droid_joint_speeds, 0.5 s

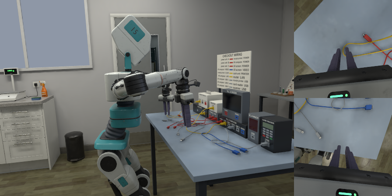R joints 120 73 -109 123 -82 89 37, 387 -316 144, 11 2 -99, 21 -98 0, 18. L joints 114 85 -124 123 79 -83 -74, 353 419 30, 5 13 -99, 92 -38 0, 18. Torso joints 324. Base. Camera 192 -1325 444, -1 99 -15, 100 0 -5

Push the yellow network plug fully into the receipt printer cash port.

[0.00, 0.00, 0.00, 0.00, 0.00, 0.00, 0.00, 0.86, -0.09, -0.01, -0.04, -0.01, -0.07, 0.12, -0.13, 0.86, 0.000, 0.000, 0.000, 0.000]
